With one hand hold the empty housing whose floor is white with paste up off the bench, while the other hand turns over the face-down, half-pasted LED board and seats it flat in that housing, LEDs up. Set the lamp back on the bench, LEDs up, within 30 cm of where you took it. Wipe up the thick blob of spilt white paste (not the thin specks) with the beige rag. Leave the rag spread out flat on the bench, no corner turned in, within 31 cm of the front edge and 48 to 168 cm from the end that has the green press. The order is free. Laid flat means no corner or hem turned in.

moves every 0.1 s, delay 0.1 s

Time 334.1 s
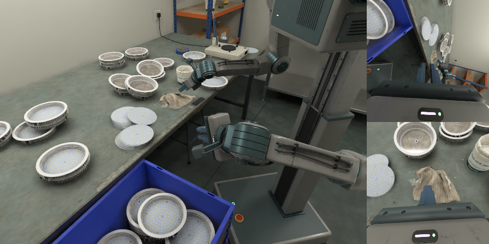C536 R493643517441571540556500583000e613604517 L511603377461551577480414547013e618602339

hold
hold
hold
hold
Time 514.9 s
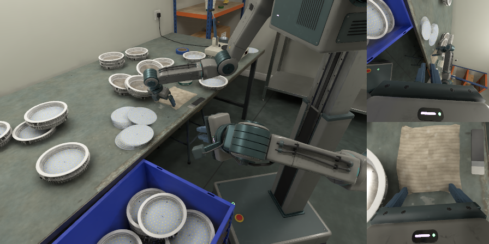C536 R472663518524588541587500450108e548600505 L511603377461551577480414547013e618602339

R501503499
R500503497
R498503494
R496503490
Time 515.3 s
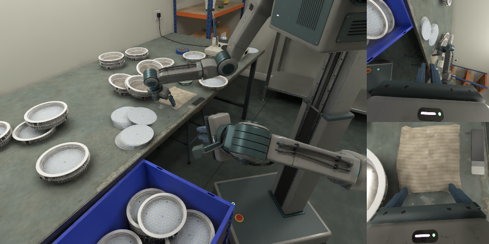C536 R472663518524588541587500450108e548600505 L511602377461551577480414547013e618602339

R495503488
R494502487
R495499488
R497495490
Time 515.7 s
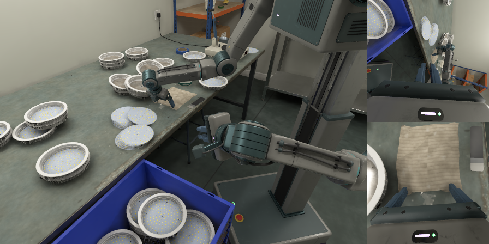C536 R471663515524588541587500450109e546600502 L511602377461551577480414547013e618602339

R499487494499499501500
R501480498499498501500
R504475501500493500500
R507475502500489500500
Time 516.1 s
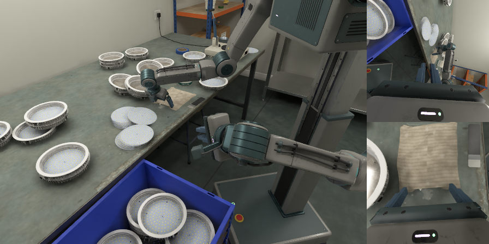C536 R470660513523588541587500451109e547600502 L510603377461551577480414547013e618602339

R510478503501483500500
R511480503501479500500
R512482503502476499500
R512481503502475499500
